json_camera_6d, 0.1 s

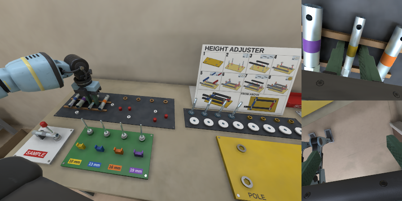R 533 148 49, 0 73 68, 95 21 -23, 110. L -298 9 612, 0 73 68, 99 9 -9, 25. Base. Head 18 43. Camera 1240, 0 -74 -68
{"right": {"position": [0.533, 0.148, 0.049], "rotation": [0.315, -0.644, 0.697, 0.949, 0.213, -0.232], "gripper": 0.110}, "left": {"position": [-0.298, 0.009, 0.612], "rotation": [0.128, -0.675, 0.727, 0.992, 0.087, -0.094], "gripper": 0.025}, "base": [0.000, 0.000, 0.000], "head": [0.318, 0.745]}

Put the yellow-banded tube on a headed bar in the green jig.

{"right": {"position": [0.533, 0.148, 0.049], "rotation": [0.315, -0.644, 0.697, 0.949, 0.213, -0.232], "gripper": 0.110}, "left": {"position": [-0.298, 0.009, 0.612], "rotation": [0.127, -0.673, 0.728, 0.992, 0.087, -0.093], "gripper": 0.000}, "base": [0.000, 0.000, 0.000], "head": [0.316, 0.745]}
